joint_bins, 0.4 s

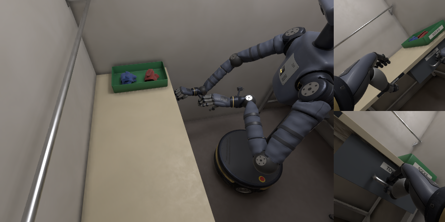R joints 51 15 -108 42 -84 -49 169, 689 -62 704, 74 36 -57, 52 25 82, 2, tips 15 30 124, 21 47 124, 4 47 124, -13 49 121, -28 49 109. L joints 28 43 -67 136 -31 -86 77, 473 135 902, 61 4 -79, -79 -5 -62, 73, tips 15 -2 124, 21 -91 125, 5 -91 125, -13 -91 122, -28 -92 108. Torso joints 664. Base. Camera 521 836 1636, 16 -63 -76, -97 -25 0

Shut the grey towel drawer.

128 125 127 122 127 129 132 0 128 128 128 128 129 129 128 129 129 128 129 129 128 128 128 128 128 128 128 128 128 128 195 128 128 128 128 128 128 128 128 128 128 128 128 128 128 128 128 128 128 128
